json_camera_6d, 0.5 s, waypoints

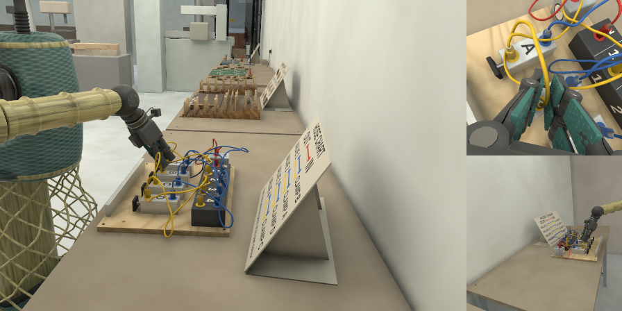R -213 7 1177, 38 68 63, 68 26 -68, 12. Base. Camera 501, 3 -94 -33
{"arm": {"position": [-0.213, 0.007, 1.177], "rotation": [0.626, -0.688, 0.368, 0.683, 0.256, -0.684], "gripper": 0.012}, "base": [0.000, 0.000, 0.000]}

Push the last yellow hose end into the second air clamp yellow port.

{"arm": {"position": [-0.216, 0.017, 1.179], "rotation": [0.612, -0.713, 0.342, 0.683, 0.258, -0.684], "gripper": 0.007}, "base": [0.000, 0.000, 0.000]}
